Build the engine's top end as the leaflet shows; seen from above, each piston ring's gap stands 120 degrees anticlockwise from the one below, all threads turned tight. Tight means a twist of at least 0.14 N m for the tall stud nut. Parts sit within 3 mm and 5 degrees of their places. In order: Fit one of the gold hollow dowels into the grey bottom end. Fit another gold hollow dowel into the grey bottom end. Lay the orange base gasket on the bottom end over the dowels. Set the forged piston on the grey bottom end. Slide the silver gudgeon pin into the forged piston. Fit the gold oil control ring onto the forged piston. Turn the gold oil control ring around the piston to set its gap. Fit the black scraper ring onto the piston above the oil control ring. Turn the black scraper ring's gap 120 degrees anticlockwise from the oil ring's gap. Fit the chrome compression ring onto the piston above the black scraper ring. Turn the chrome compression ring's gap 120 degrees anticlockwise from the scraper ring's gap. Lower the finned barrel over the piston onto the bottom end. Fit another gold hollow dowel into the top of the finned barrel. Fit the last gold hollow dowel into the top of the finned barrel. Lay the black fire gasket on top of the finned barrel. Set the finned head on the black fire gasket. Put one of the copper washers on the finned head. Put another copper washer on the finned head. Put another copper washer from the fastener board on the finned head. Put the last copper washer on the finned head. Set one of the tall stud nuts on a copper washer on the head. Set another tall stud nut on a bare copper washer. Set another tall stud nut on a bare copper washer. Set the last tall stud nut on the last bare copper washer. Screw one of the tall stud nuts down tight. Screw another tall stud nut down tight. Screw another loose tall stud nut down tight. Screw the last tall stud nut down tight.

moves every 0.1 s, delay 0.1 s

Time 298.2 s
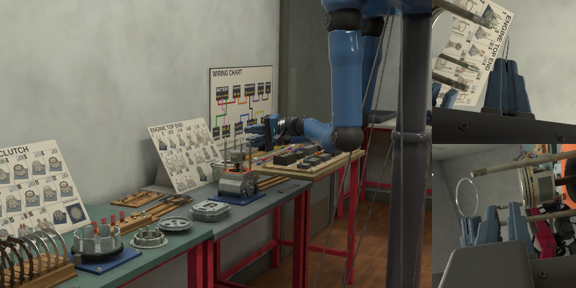C509 R529585786430500428500600500013e636563790 L525571772406509534486402486001e600562674

L499507501493504508500
L499510501495503506500
R497500497 L500517501497502504500
R493500493 L500523500
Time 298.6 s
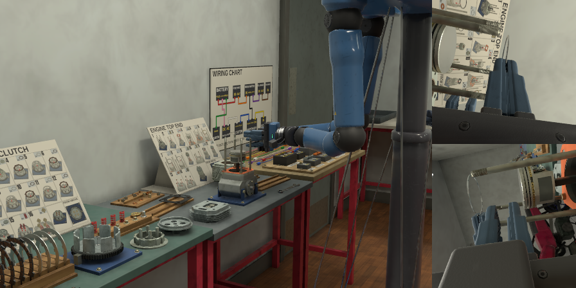C509 R529585786430500428500600500013e636563790 L524575772409501541499400499001e601561673

R492500491 L500522500
R492500491 L500518500
R492500492 L500511500
R494500493
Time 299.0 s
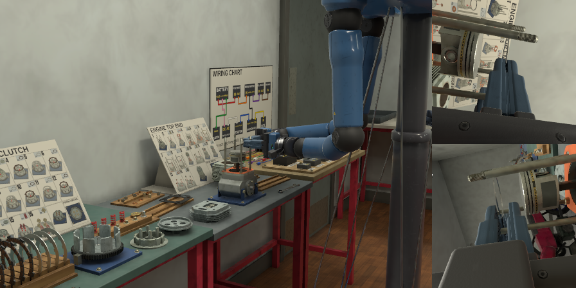C509 R525585783430500428500600500013e635562790 L525584772409500541500400500001e601562675

R497499496
R499499499
hold
hold
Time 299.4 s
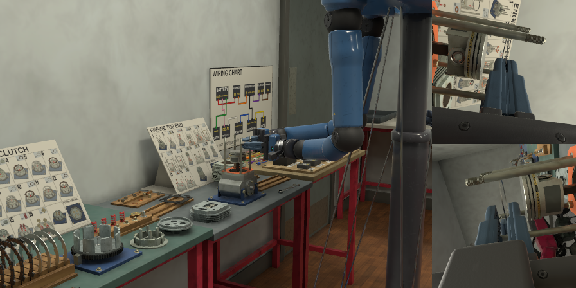C509 R524585781430500428500600500013e634562790 L524585772409500541500400500001e601562675

R498500500501501501500
R497500499501501501487
R498500499
hold
hold
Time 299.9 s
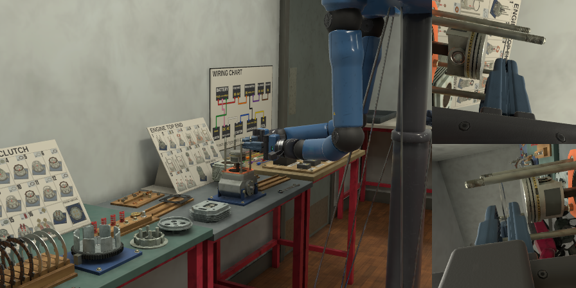C509 R523585781430500429500600500013e634562790 L524585772409500541500400500001e601562675

hold
hold
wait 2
L500500500500500500511
hold
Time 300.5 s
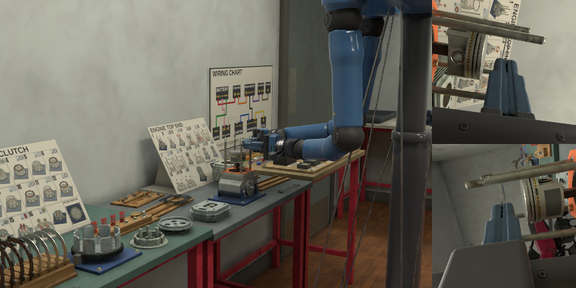C509 R523585781430500429500600500001e634562790 L524585772409500541500400500001e601562675

hold
hold
L501499499
L502499499
